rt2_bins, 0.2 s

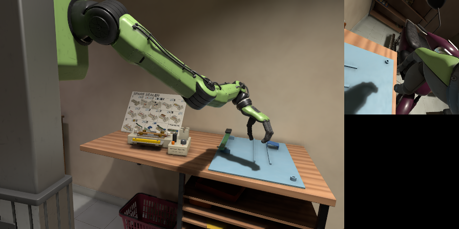R 403 -659 978, -7 -4 -100, -47 -88 7, 40, tips 15 19 124, 21 74 126, 4 74 125, -12 75 122. Base. Camera -501 -481 1235, 96 20 -20, 21 -98 4

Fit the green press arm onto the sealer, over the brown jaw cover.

0 128 129 128 128 128 128 150 128 128 128 128 128 128 128 128 128 128 128 128 131 128 126
